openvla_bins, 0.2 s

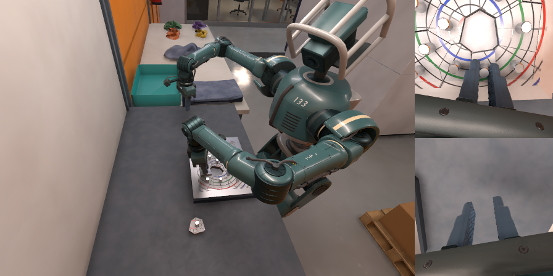R -104 -153 1000, -7 74 67, -49 -60 62, 26. L -8 119 805, 18 74 65, -8 67 -74, 13. Base. Camera 693, 6 -74 -68

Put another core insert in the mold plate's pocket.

128 128 128 128 128 128 60 127 132 131 128 128 128 0 128 128 128
